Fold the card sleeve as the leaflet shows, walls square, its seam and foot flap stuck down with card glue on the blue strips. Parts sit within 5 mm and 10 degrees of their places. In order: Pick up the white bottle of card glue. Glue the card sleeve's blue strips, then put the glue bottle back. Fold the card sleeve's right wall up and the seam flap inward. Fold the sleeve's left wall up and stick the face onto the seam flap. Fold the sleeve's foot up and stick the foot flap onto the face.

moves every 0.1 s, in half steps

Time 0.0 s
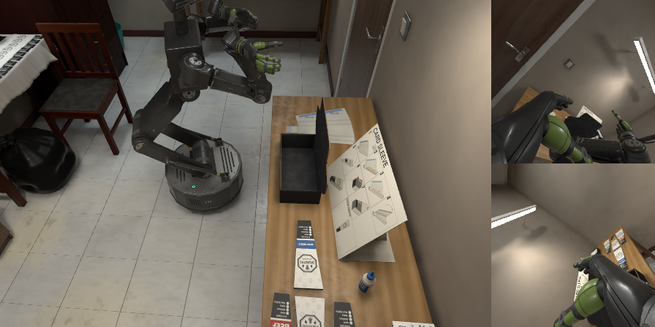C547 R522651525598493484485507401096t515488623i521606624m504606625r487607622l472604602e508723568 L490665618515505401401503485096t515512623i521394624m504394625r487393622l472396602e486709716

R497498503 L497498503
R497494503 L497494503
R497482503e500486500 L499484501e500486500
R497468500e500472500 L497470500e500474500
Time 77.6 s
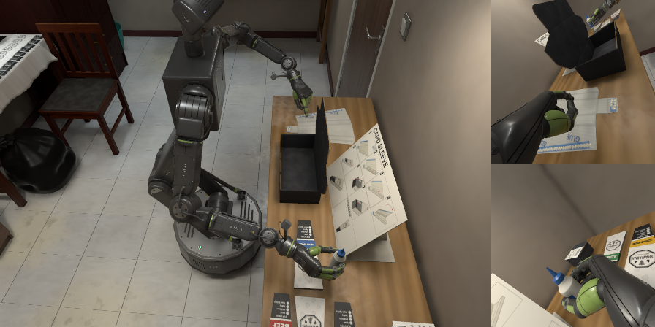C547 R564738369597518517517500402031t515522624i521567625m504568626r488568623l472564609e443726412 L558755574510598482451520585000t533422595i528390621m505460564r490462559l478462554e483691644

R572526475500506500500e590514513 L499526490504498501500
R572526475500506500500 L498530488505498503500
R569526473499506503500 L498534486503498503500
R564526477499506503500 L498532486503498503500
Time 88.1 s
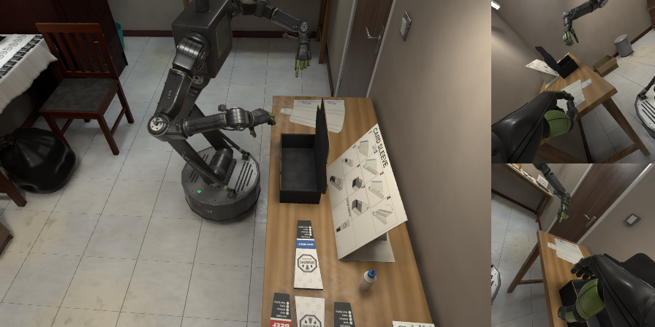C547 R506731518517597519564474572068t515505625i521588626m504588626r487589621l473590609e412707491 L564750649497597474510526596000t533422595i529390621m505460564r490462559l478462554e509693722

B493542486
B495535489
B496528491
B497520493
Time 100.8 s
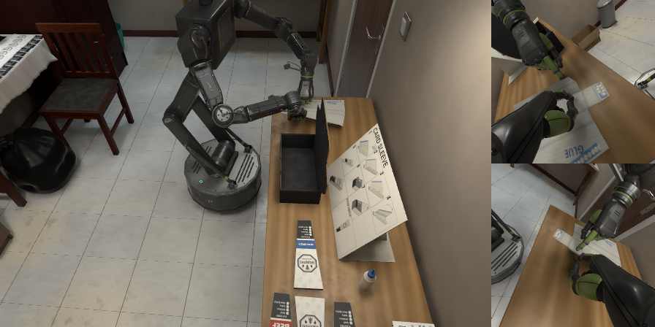C547 R545762552494599488543514589000t533578594i529617618m505540564r490537559l478537554e468719521 L561765597503599516514483598000t533422595i529390621m505460564r490462559l478462554e541705683

Ri500500499
Ri500501499
R497502499501502497500i500500499
R491508494507508489500i500501500
R484516489513514483500i500499500 Li498501501
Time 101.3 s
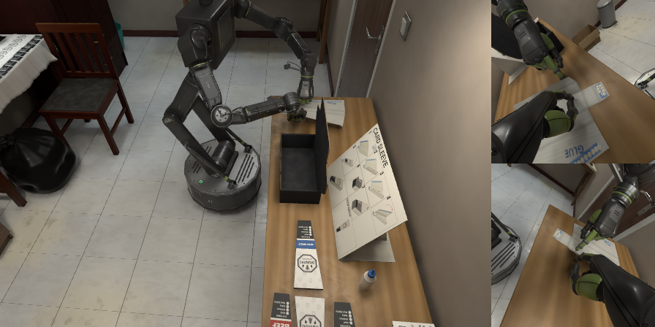C547 R544763552497599490545510589000t533578594i529616618m505540564r490537559l478537554e465720521 L561765597502599516514484598000t533422595i529390621m505460564r490462559l478462554e541705683

R480524487517516478500i500499501
R481526488516516476500i500498501
R487524494512514478500i500495503
R493518500510512482500 Li498502500
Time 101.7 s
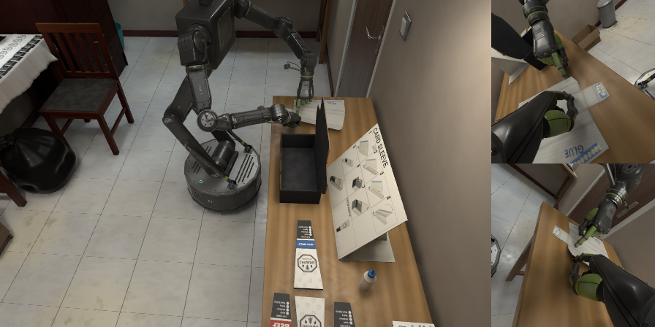C547 R541768551513599501555492583000t533578594i529614620m505540564r490537559l478537554e451724520 L561765597503599516514484598000t533422595i529390622m505460564r490462559l478462554e541705683

R498512504507506489500
Li498501500
R501502502502500499500
hold
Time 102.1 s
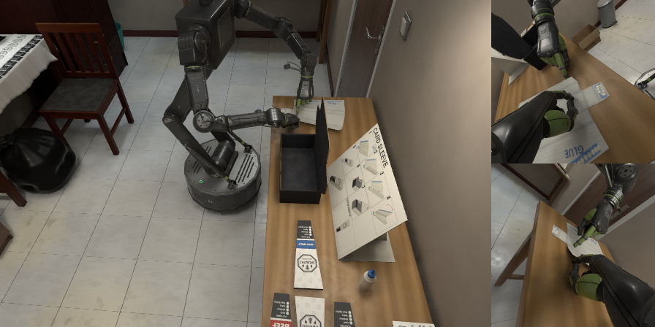C547 R541770551518598504557486581000t533578594i529610621m505540564r490537559l478537554e447726521 L561765597503599516514484598000t533422595i529390621m505460564r490462559l478462554e541705683

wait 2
Li498502501
Ri500500499
R501500502
Ri499499500
R500500500
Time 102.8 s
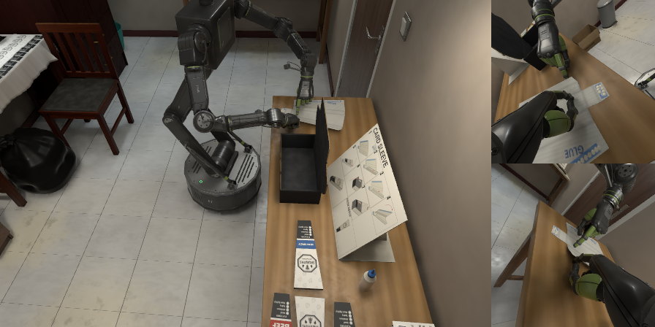C547 R542770551518598504557486581000t533578594i529610621m505540564r490537559l478537554e448726521 L561765597503599516514484598000t533422595i529390621m505460564r490462559l478462554e541705683

Ri499498501
Ri500499500
hold
R500500500i500499501 L497506499
R501500502i500499501 L495490489e509484480
Ri500498501 L493482485
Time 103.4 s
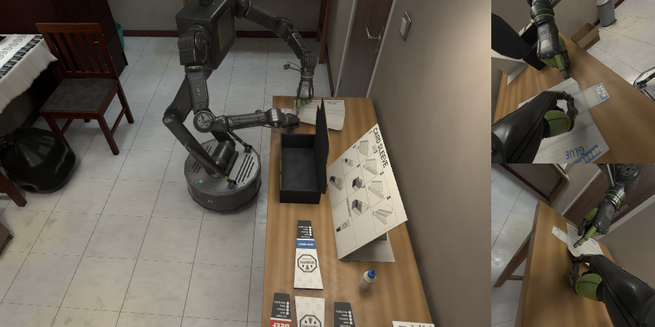C547 R542770551518598504557486581000t533578594i529610621m505540564r490537559l478537554e448726521 L561764595503598519514481597000t533422595i527391622m505460564r490462559l478462554e541704681

R500500504 L493484488
L491492489i501499499
L491498489i502499499
L495504492
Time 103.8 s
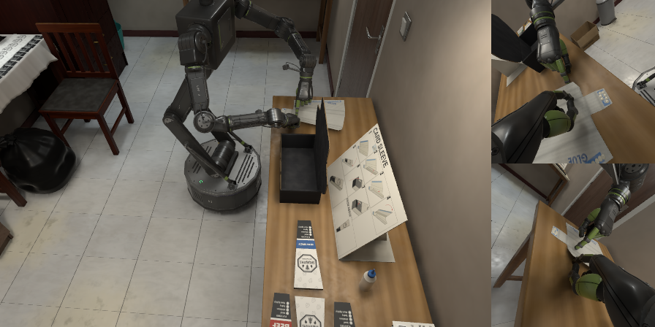C547 R542770552518598505557486581000t533578594i529609621m505540564r490537559l478537554e448726521 L559763593503598520513479597000t533422595i528391621m505460564r490462559l478462554e542703678

R499500503i499500501 L498508497i501499500
R500500507 L498516504
R501498509 L499522510
R502498511 L500524512
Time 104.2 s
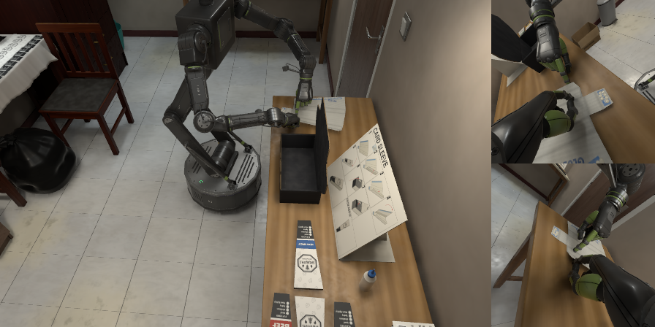C547 R542770552519598504557486581000t533578594i527607623m505540564r490537559l478537554e448726521 L560765593503598518513481597000t533422595i529390621m505460564r490462559l478462554e541704678

R504498510i501501499 L499522510
R503496505
R500492500i502502499
R501488502i502505498
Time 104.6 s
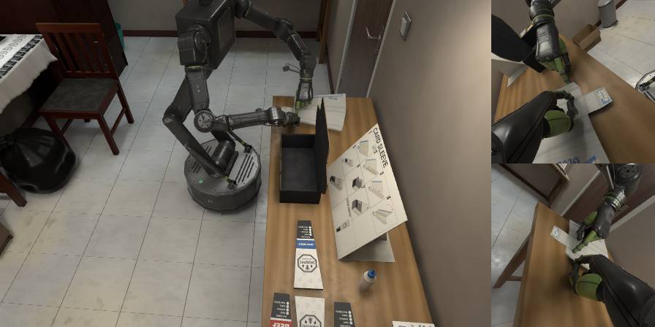C547 R542769553518598504557486581000t533578594i528605623m505540564r490537559l478537554e448726521 L560765593503599517514483598000t533422595i530389621m505460564r490462559l478462554e541705679

R503484508i502506498
R504484514 Li499501501
R506488517i501507497
R506492517i501507497 Li499502501
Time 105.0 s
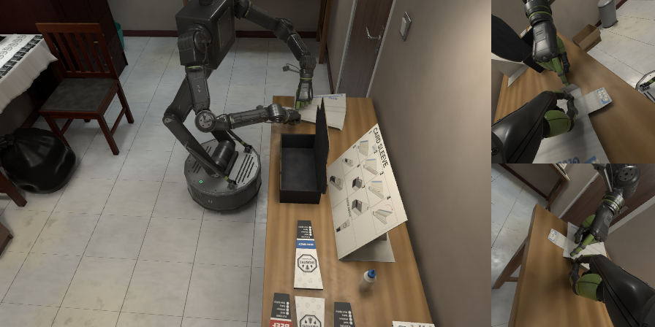C547 R543767555518598504557486581000t533578594i529607622m505540564r490537559l478537554e449725521 L560765593503599517514483598000t533422595i529389621m505460564r490462559l478462554e541705679

R505496516i501508497 Li499501500
R504500514i501508497
R504502514 Li499502501
R504508514i501507497
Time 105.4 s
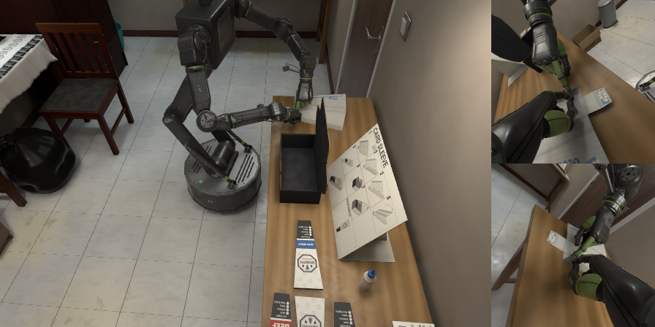C547 R544767557518598504557486581000t533578594i529609622m505540564r490537559l478537554e451726522 L560765593503599517514483598000t533422595i529390621m505460564r490462559l478462554e541705679

R503510512i501507497 Li499502501
R502508506
R499506503
hold
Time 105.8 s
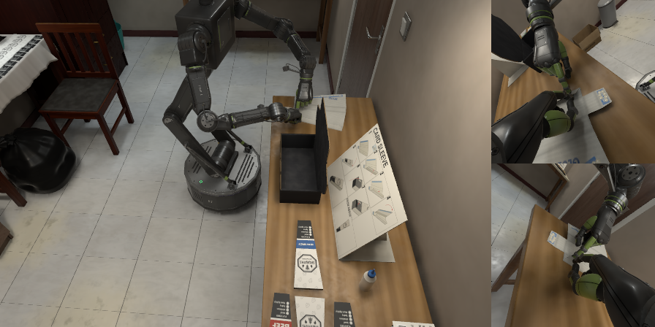C547 R545768558519598505557485581000t533578594i529612620m505540564r490537559l478537554e451727523 L560765593503599517514483598000t533422595i529390621m505460564r490462559l478462554e541705679

Ri500503499
Ri501502499
hold
Ri500501499
R498496501
R497486499i500501500
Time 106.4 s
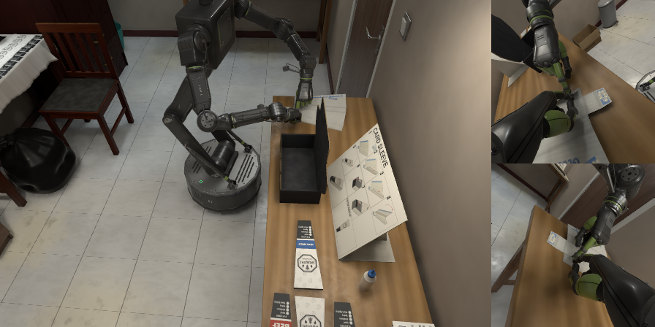C547 R545767558518598505557485581000t533578594i529612620m505540564r490537559l478537554e451727523 L560765593503599516514483598000t533422595i529390621m505460564r490462559l478462554e541705679

R494482487i501501500
R490484473
R488494470i500499501 L496504500
R487504472i500498501 L495488492i499503501
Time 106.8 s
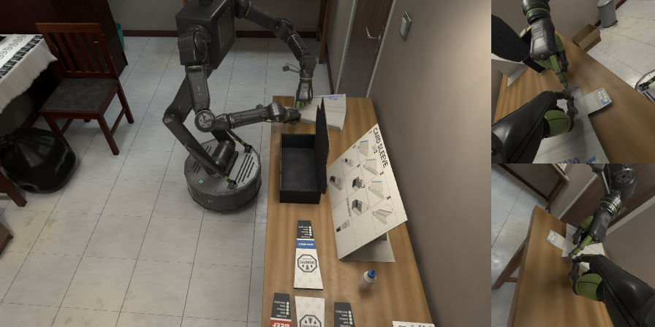C547 R543765554518598504557486581000t533578594i529613620m505540564r490537559l478537554e449725521 L560765593503598517514483598000t533422595i528390621m505460564r490462559l478462554e541705679

R491510482i499497501 L507478503
R493514493 L523474528i500501500
R497514502 L541484557i501499499
R499512506 L555498572i501498499
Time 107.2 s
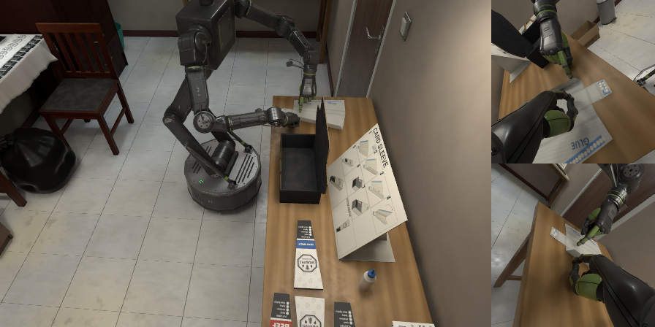C547 R542769551518598504557486581000t533578594i529610621m505540564r490537559l478537554e447725520 L566761599503598520513479597000t533422595i528392622m505460564r490462559l478462554e542702682

R500508507 L545506557
R502506506 L518508524
hold
L497500499
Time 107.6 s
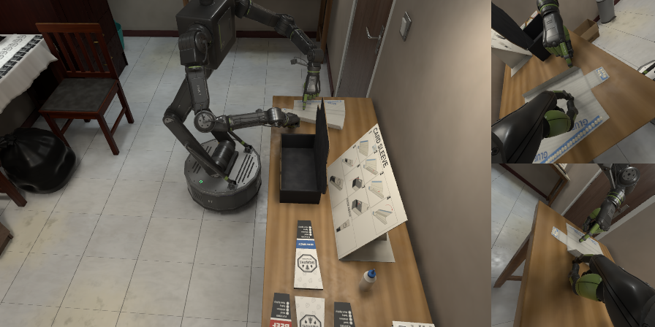C547 R542770552518598504557486581000t533578594i529610621m505540564r490537559l478537554e448726521 L570763605503598520513479597000t533422595i529391621m505460564r490462559l478462554e542702686

hold
hold
hold
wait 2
R497496502
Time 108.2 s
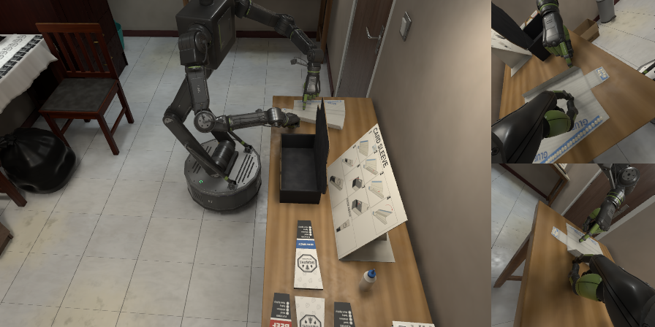C547 R542770552518598504557486581000t533578594i529610621m505540564r490537559l478537554e448726521 L570763605503598521513479597000t533422595i529391621m505460564r490462559l478462554e542702685

Ri501499501
hold
hold
R502500503500498500500i500501499 L501504502500498500500
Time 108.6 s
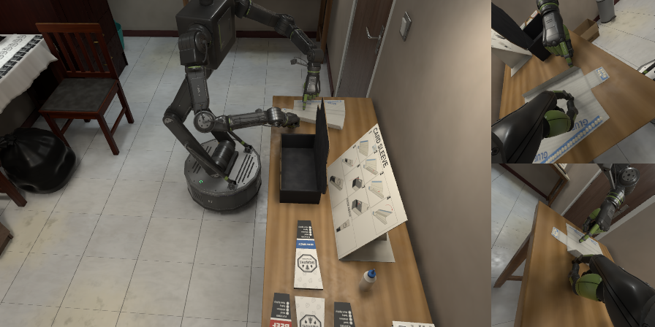C547 R542770552518598504557486581000t533578594i529610622m505540564r490537559l478537554e448725521 L570763605503598521513479597000t533422595i529391621m505460564r490462559l478462554e542702685

R507500507i500500499 L504512502
R507500512i500501499 L504520507
R506500513i499500500 L503522508
R505500511 L499522510
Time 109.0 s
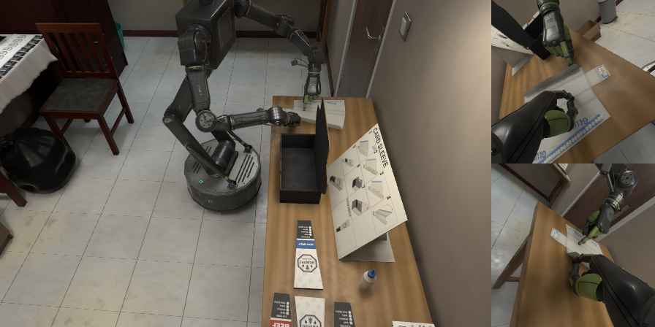C547 R543770555518598504556486582000t533578594i529610621m505540564r490537559l478537554e450726522 L571765605503598518513482597000t533422595i530390621m505460564r490462559l478462554e542703685

R505500511 Li498501501
R505498511
R505496511 L499518506
R505490511
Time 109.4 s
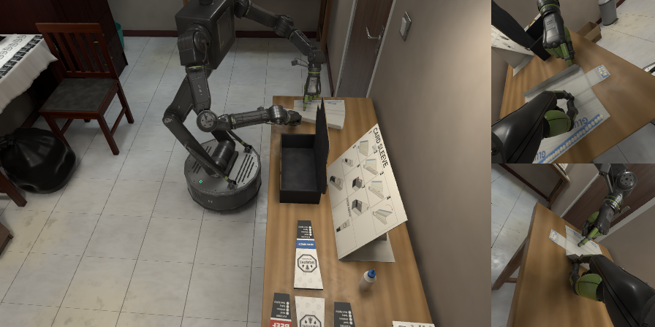C547 R544769556518598505556486582000t533578594i528606623m505540564r490537559l478537554e451726523 L571765605502599517513483598000t533422595i530390621m505460564r490462559l478462554e541704686

R505484511i501504499 Li498501501
R504484514
R505484516i501507498 Li497501501
R508486521
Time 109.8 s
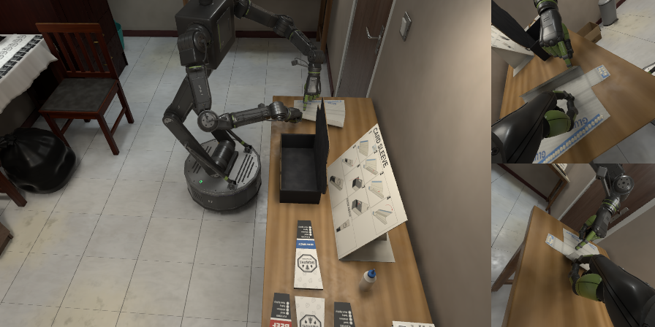C547 R545766558518598504556486582000t533578594i528606623m505540564r490537559l478537554e452726523 L571765605502599517513483598000t533422595i530390622m505460564r490462559l478462554e541704686

R509490525 Li497500500
R509494525
R508496521i502506497 Li497500500
R506500517i502506497 Li496501500
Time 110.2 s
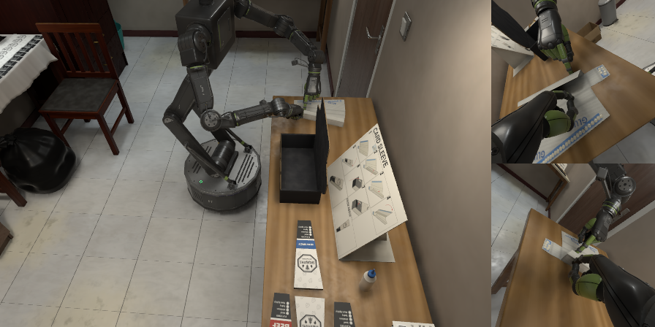C547 R547765563518598504556486582000t533578594i528609622m505540564r490537559l478537554e454727524 L571765605502599516513483598000t533422595i530389621m505460564r490462559l478462554e541704686

R505506516
R504510514
R505512511
R503514508 Li496502501
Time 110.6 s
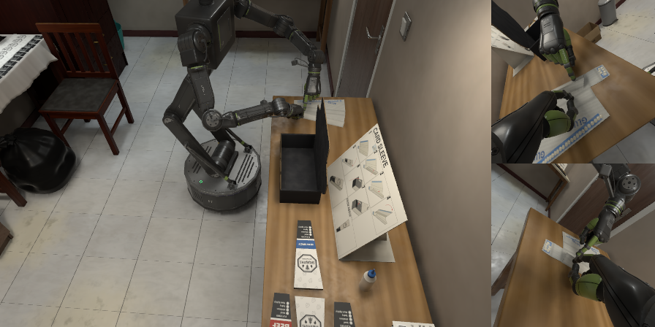C547 R548768565518598504556486581000t533578594i530613620m505540564r490537559l478537554e455728526 L571765605502599516513483598000t533422595i529389621m505460564r490462559l478462554e541704686

R502512506
R504510510i500501499
R506506513
R504504510i500501500
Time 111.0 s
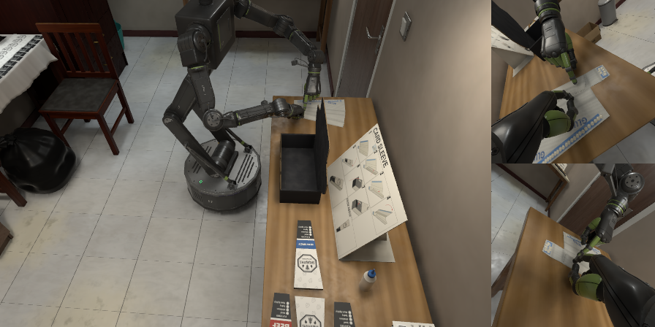C547 R549769567518598505556485581000t533578594i529613619m505540564r490537559l478537554e456729528 L571765605502599517513483598000t533422595i529390621m505460564r490462559l478462554e541704686

Ri500501500
Li496503502
Ri500498501
R500502500
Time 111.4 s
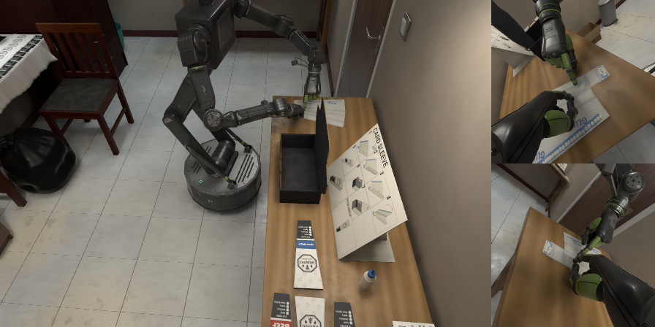C547 R549769567518598505556485581000t533578594i529614620m505540564r490537559l478537554e456729528 L571765605502599516514483598000t533422595i529390622m505460564r490462559l478462554e541704686

Ri500497501 Li496502501
Ri500496502 Li496501501
Ri500496502
Ri500495502 Li496501500
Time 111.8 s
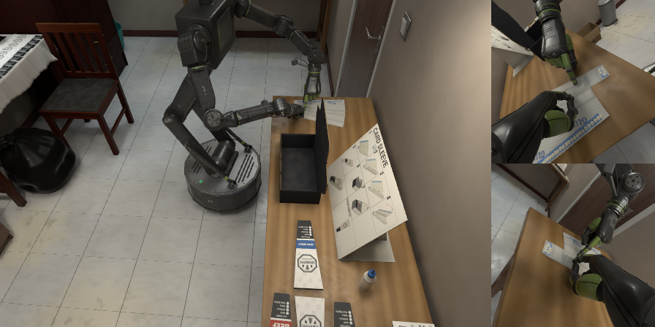C547 R549769568518598505556485581000t533578594i529612621m505540564r490537559l478537554e456729528 L571765605502599516514483598000t533422595i529389622m505460564r490462559l478462554e541704686

Li496503501
Li496502501
Ri500495502 Li496502500
Li496501500
hold
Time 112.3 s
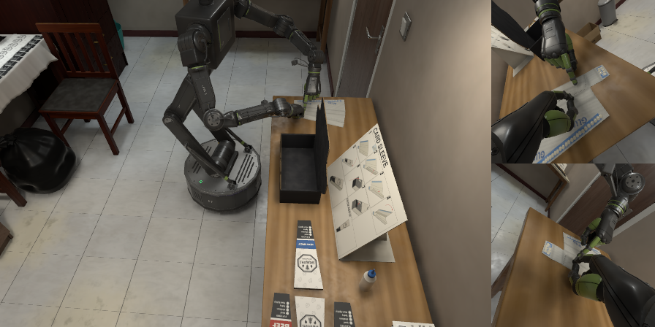C547 R549769568519598505556485581000t533578594i529611621m505540564r490537559l478537554e456729528 L571765605502599516514483598000t533422595i529389621m505460564r490462559l478462554e541704686

Ri500495502 Li496503501
Li496504501
Ri500495502
R497500495
R494486487
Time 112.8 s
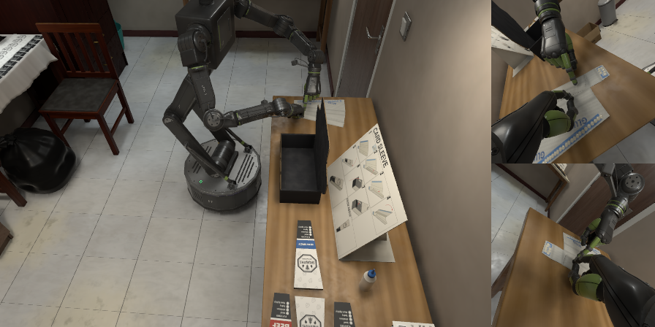C547 R549769568518598505556485581000t533578594i529612621m505540564r490537559l478537554e456729528 L571765605502599516514483598000t533422595i529390621m505460564r490462559l478462554e541704686

R491476478498498501500 Li496504502
R489476471502498499500i500492502 Li496505502
R488484470505498497500
R490488473510498494500i500492502e477500493
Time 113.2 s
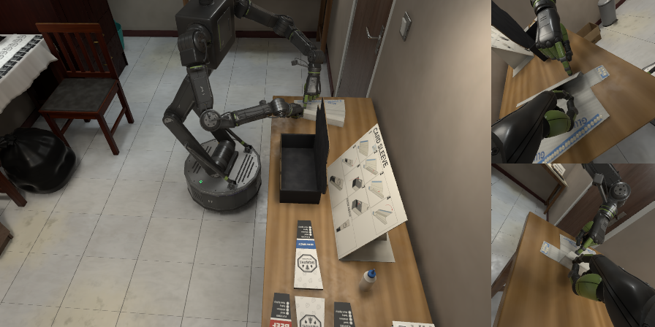C547 R547764563521597509555481582000t533578594i529608622m505540564r490537559l478537554e454727524 L571765605502599516514483598000t533422595i529390621m505460564r490462559l478462554e541704686

R492486479512498490500
R497484492514498489500i500500501
R504484502514498491500i500504499
R510488515512500493500i500505499
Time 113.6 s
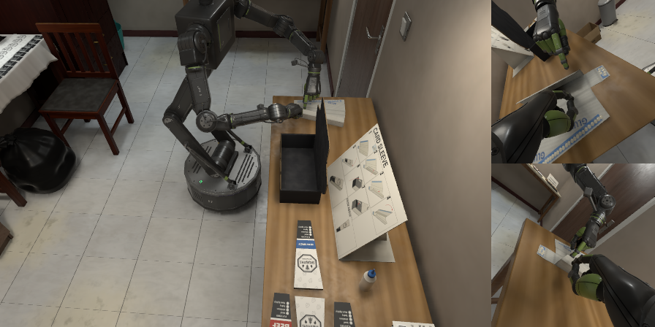C547 R547761562527594519552469580000t533578594i529607622m505540564r490537559l478537554e450728524 L571765605502599516514483598000t533422595i529390621m505460564r490462559l478462554e541704686

R510492520507500493500
R506496513
R503498505
R501500502 Li497505502
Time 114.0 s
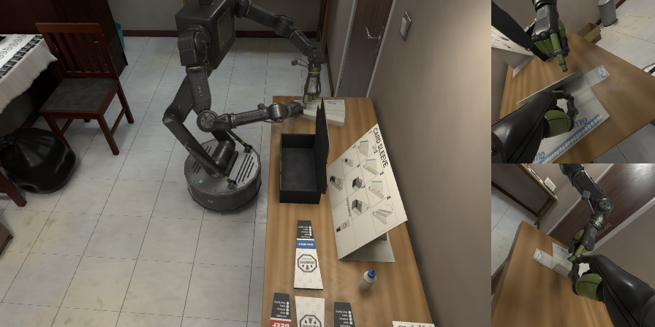C547 R548760564530593521551466579000t533578594i529610622m505540564r490537559l478537554e451729526 L571765605502599516514483598000t533422595i529390621m505460564r490462559l478462554e541704686

hold
hold
R501500502
R505502511
R507504519
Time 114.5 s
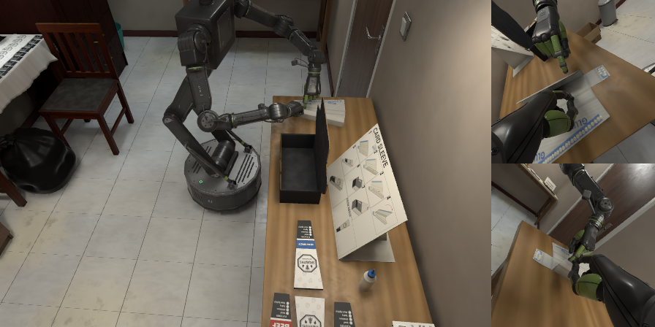C547 R549761566530593521551466579000t533578594i529610622m505540564r490537559l478537554e451729527 L571765605502599516514483598000t533422595i529391621m505460564r490462559l478462554e541704686

R507508515 Li496504502
R503514508
R502520506
R503522508
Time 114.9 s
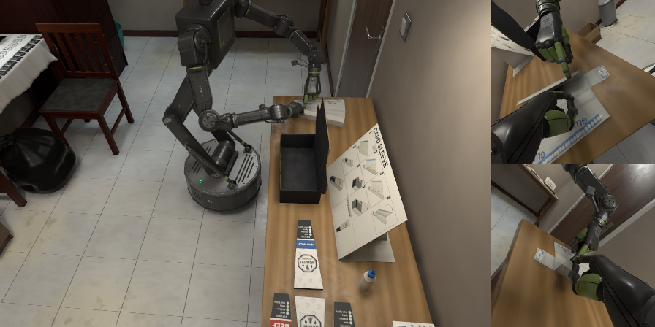C547 R550764568530593521551466579000t533578594i529611621m505540564r490537559l478537554e452730528 L571765605502599516514484598000t533422595i529390622m505460564r490462559l478462554e541704686

R503518508494500506500i500499500
R502512506488502510500
R499508503483502511500i500499500
R498506501483502511500
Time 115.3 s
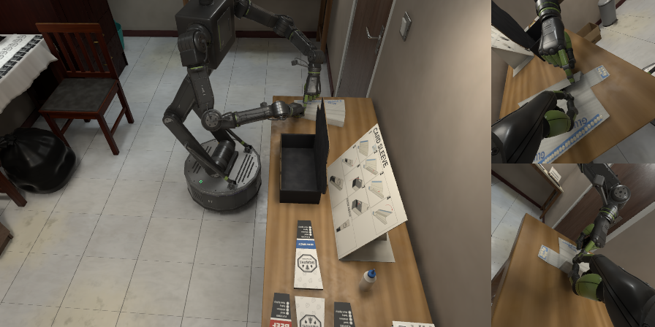C547 R550767569523596512554477581000t533578594i529612621m505540564r490537559l478537554e454730529 L571765605502599516514484598000t533422595i529390622m505460564r490462559l478462554e541704686

R497502499486502509500i500498500
R498500497491502508500
R498502497494500506500i500497501
hold
